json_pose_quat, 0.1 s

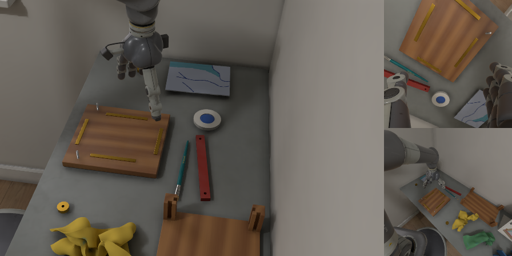R 544 -47 155, 0 0 -100, 0 100 0, 152, tips 0 -92 176, 30 90 178, 0 90 178, -30 90 178. Base. Camera 239 -910 905, 34 64 -69, 91 -41 6
{"arm": {"position": [0.544, -0.047, 0.155], "rotation": [0.001, 0.000, -1.000, 0.001], "gripper": 0.152, "thumb": [0.000, -0.092, 0.176], "index": [0.030, 0.090, 0.178], "middle": [0.000, 0.090, 0.178], "ring": [-0.030, 0.090, 0.178]}, "base": [0.000, 0.000, 0.000]}

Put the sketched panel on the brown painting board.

{"arm": {"position": [0.543, -0.047, 0.156], "rotation": [0.000, 0.000, -1.000, 0.000]}, "base": [0.003, 0.000, 0.027]}
